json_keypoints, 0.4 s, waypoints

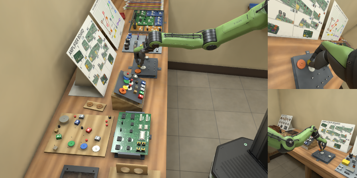R 548 -553 58, 0 0 -100, 30 -95 0, 0, tips 15 38 124, 17 58 126, 7 44 63, -10 42 56. Base. Camera 1011 580 894, -27 -72 -64, -93 37 -2
{"arm": {"points": [548.2, -553.1, 177.7, 544.7, -543.3, 57.8, 550.6, -562.4, 57.7], "thumb": [14.8, 37.5, 124.4], "index": [17.5, 57.9, 125.8], "middle": [6.7, 44.2, 62.7], "ring": [-9.9, 42.4, 55.6]}, "base": [0.0, 0.0, 0.000]}

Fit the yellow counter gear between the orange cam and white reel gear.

{"arm": {"points": [548.8, -552.6, 172.8, 545.5, -542.8, 52.9, 551.5, -561.9, 52.8], "thumb": [17.0, 51.9, 119.6], "index": [18.4, 44.7, 120.8], "middle": [6.6, 44.2, 62.6], "ring": [-9.9, 42.1, 56.2]}}
